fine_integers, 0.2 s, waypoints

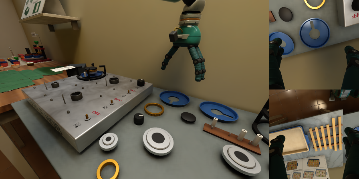R 236 -434 275, 1 0 -100, 0 100 0, 126, tips 0 -75 146, 12 74 147, -12 74 147. L 566 223 127, 0 0 -100, 18 98 0, 126, tips 0 78 144, 12 -77 145, -12 -77 145. Base. Head 45 26. Camera 172 66 240, 63 64 -44, 71 -71 0
23649,-43387,27487,-17,31358,35,12610,0,-7491,14558,1151,7365,14673,-1151,7365,14673,56631,22284,12686,-2839,-31237,-58,12610,0,7789,14401,1152,-7674,14512,-1151,-7674,14512,0,0,0,7871,4535

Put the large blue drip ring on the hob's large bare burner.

23744,-43463,27408,-17,31373,42,12610,0,-7487,14560,1152,7360,14675,-1152,7360,14675,56770,22426,8586,-2845,-31219,-58,12610,0,7796,14412,1151,-7710,14497,-1152,-7710,14497,11,-21,-13,7844,4528
